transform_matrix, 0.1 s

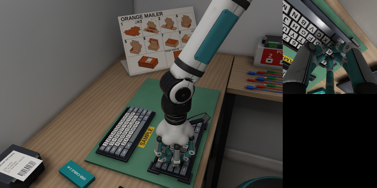R 461 416 44, 0 0 -100, 9 100 0, 23, tips 0 -20 147, 19 -6 146, 10 15 146, -12 16 146, -19 -6 145. Camera 269 909 625, 43 -71 -55, -87 -49 -4
matrix: -0.996 0.092 -0.003 0.461 0.092 0.996 -0.004 0.416 0.002 -0.004 -1.000 0.044; gripper: 0.023; thumb: 0.000 -0.020 0.147; index: 0.019 -0.006 0.146; middle: 0.010 0.015 0.146; ring: -0.012 0.016 0.146; little: -0.019 -0.006 0.145

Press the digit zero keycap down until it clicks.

matrix: -0.996 0.092 -0.002 0.461 0.092 0.996 -0.004 0.416 0.002 -0.004 -1.000 0.044; gripper: 0.025; thumb: 0.000 -0.021 0.147; middle: 0.011 0.016 0.146; ring: -0.013 0.018 0.146; little: -0.019 -0.007 0.145
